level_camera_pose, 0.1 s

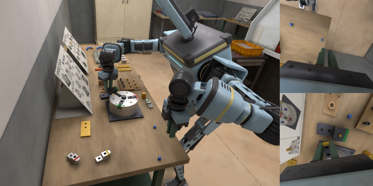R -147 580 957, 0 100 0, 69 0 73, 20. L 153 479 502, 1 100 0, 28 0 -96, 12. Base. Camera 661, 4 53 85, 100 -8 0
R463645489500600500569500573020 L538620375501600500528500404012 B500500500

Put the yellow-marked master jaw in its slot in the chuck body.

R463645489501600499567500574015
